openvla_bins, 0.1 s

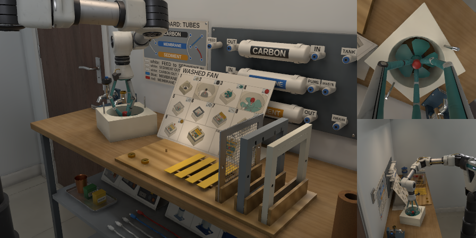R -220 -26 1432, 1 95 32, -75 -21 63, 24, tips 0 -18 199, 16 9 200, -17 10 200. Base. Camera 513, -1 -95 -32

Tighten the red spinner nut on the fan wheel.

128 128 128 128 128 128 39 128 126 128 128 128 128 127 128 127 128 128 128
